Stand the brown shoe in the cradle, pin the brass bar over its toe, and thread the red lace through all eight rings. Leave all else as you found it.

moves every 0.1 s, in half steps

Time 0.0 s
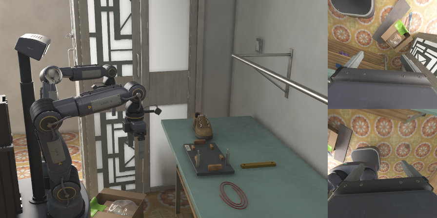C517 R477641568500600500541500409110e407594537 L428655734500600500459500591110e363594690

R498498499 L498498499
R498496499 L498496499
R498490499e500490500 L498490499e500490500
R498480499e500478500 L498478499e500478500
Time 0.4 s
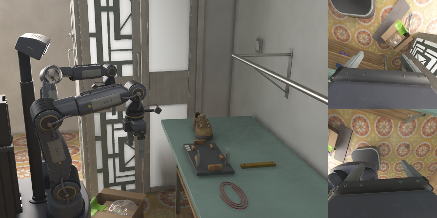C517 R477640568500600500541500409110e407594537 L428655734500600500459500591110e363594690

R498468499e500466500 L498468499e500466500
R498458499e500460500 L498458499e500460500
R498448499e500456500 L498450499e500456500
R498444499e502456501 L498444499e500456500
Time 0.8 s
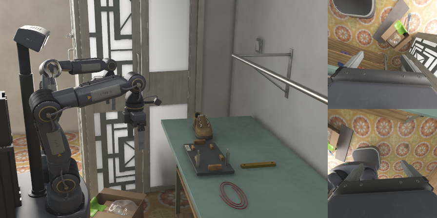C517 R477631568500600500541500409110e407586537 L428645734500600500459500591110e363586690

R498446499e502456501 L498446499e500456500
R498452499e500456500 L498452499e500456500
R497456500e500456500 L498454499e500456500
R498458499e498456499 L498456499e500456500
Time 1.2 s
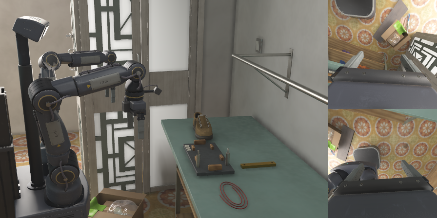C517 R477622568500600500541500409110e407577537 L428636734500600500459500591110e363577690

R498458499e500456500 L498456499e500456500
R498454499e500456500 L498454499e500456500
R498456499e500456500 L497456500e500456500
R498456499e500458500 L497456500e500456500
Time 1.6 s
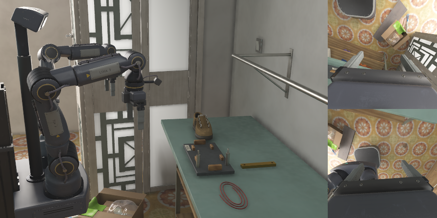C517 R477612568500600500541500409110e407568537 L428626734500600500459500591110e363568690

R498458499e498456499 L498458499e500456500
R498456499e498456499 L498456499e500456500
R497454498e498456499 L498454499e500456500
R498452499e500456500 L498452499e500456500
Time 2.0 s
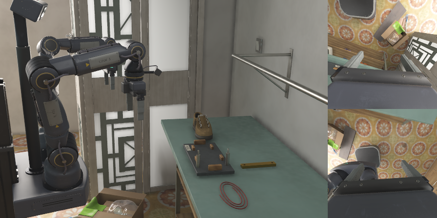C517 R477603568500600500541500409110e407559537 L428617734500600500459500591110e363559690

R498454499e500456500 L498454499e500456500
R498458499e500458500 L498458499e500458500
R497460500e498458499 L498458499e500458500
R497458500e498456499 L498458499e500456500
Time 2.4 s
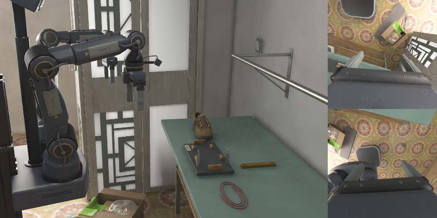C517 R477594568500600500541500409110e407551537 L428609734500600500459500591110e363550690

R498456499e498456499 L498456499e500456500
R498456499e500456500 L498456499e500456500
R498458499e497456500 L498456499e500456500
R497464498e497456500 L497464500e500456500
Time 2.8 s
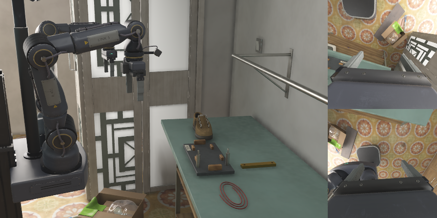C517 R477587568500600500541500409110e407541537 L428601734500600500459500591110e363541690

R497472498e497464500 L498474499e500464500
R498484499e498480499 L498486499e500478500
hold
hold
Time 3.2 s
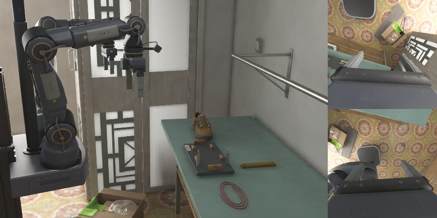C517 R477583568500600500541500409110e407536537 L428598734500600500459500591110e363536690

hold
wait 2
B505499498
B514497493
B526495488
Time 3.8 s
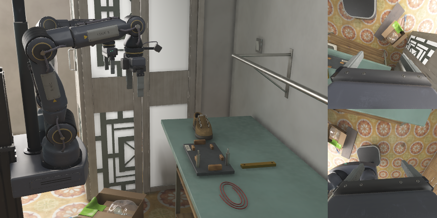C517 R478583568500600500540500408110e408537537 L430597734500600500460500591110e366536690

B538493483
B548491478
B556488474
B560487472
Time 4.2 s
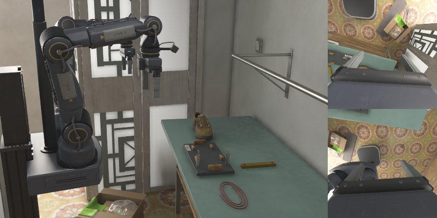C517 R494583566500600500535500406110e422537539 L456598735500600500465500594110e389536695

B566486470
B568486468
B569485468
B568486469
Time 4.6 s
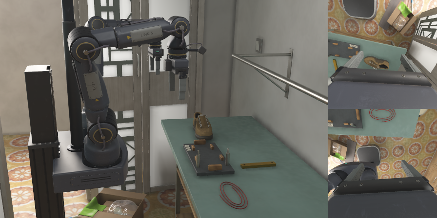C517 R515583561500600500527500404110e443537540 L489598733500600500472500596110e424536698

B565486470
B559488473
B549490477
B541492481
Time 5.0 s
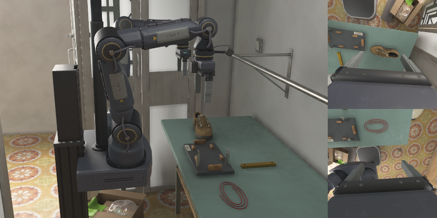C517 R538583554500600500519500402110e462537540 L528598727500600500481500598110e455536699

B530494485
B519496491
hold
hold
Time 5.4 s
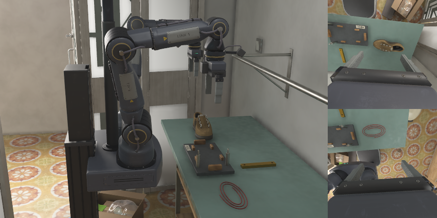C517 R545583551500600500516500401110e468537539 L540598724500600500484500599110e466536698

hold
hold
hold
hold
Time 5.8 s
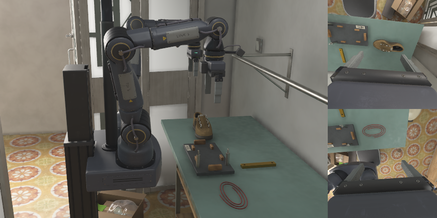C517 R545583552500600500516500401110e469537539 L540598725500600500484500599110e466536699

hold
R497502500500500500460 L497500500
R500516503500500500460 L500512503500494500500
R506538509501500498460 L506526509500486500500
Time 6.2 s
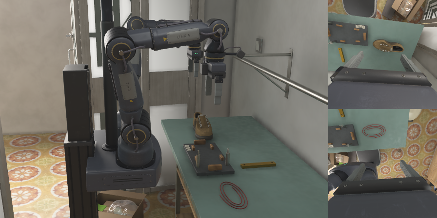C517 R545585552500600500516500401096e469537539 L540599725500600500481500598110e467536699

R510564517500500497460 L511544515500478500500
R515584523501500496473 L514558522500470500500
R521596530501500496500 L514568525500464500500
R524600535501500496500 L517568524501462498500
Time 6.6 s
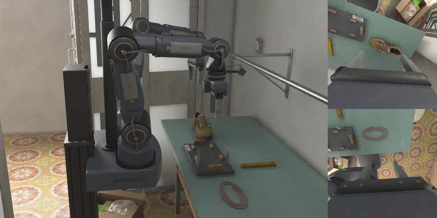C517 R549603557502600500516500401062e471536540 L544612730500600500460500592110e472537700

R530600541501500496500 L517568524501462498500
R533594546502500494500 L515564523500464500500
R535588550502498494500 L514560522500464500500
R541586556502498494500 L515558520501462498500
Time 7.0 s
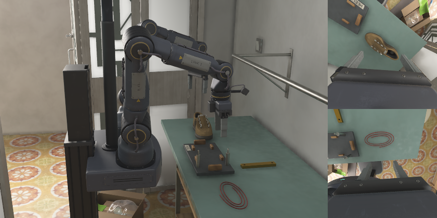C517 R556620565505600501516500401062e483536541 L547623734499600500440500580110e480540702

R545580561502500494500 L513556519501462498500
R547574565502500494500 L513554519500462500500
R549568569502500494500 L512550518500462500500
R554564573500500493500 L512546518501462498500
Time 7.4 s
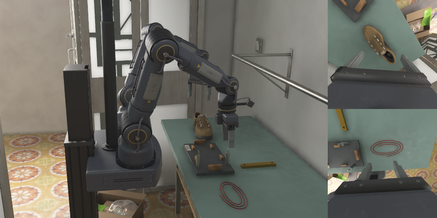C517 R567638580509600502516500401062e502538544 L550636738500600500419500559110e488543704

R557560575501500491500 L510544517501462498500
R560554578 L511542515500462500500
R559550579502500494500 L510538514500462500500
R559546579502498494500 L509534511500464500500
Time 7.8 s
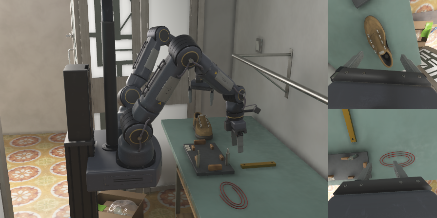C517 R580649597513599502516500401062e520544554 L553645742500600500406500534110e495547705

R561544580503498492500 L506532512501462498500
R563542580501500491500 L506530512501462498500
R564542583501500491500 L507528510500462500500
R562542581501500491500 L507524510500464500500
